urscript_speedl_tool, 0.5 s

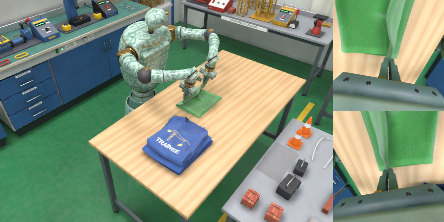R 116 1141 1479, -15 98 13, 74 20 -64, 4. L 262 1141 1658, -16 98 13, -74 -20 64, 4. Base. Camera 2033, -1 65 76, 100 1 0

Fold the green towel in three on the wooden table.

speedl(in_tool([0.000, 0.076, 0.044, 0.16, 0.00, 0.00]), a=5) # right
rq_move(246) # right
speedl(in_tool([0.000, -0.078, 0.044, -0.17, 0.01, 0.00]), a=5) # left
rq_move(246) # left
set_base([0.000, 0.000, 0.000])
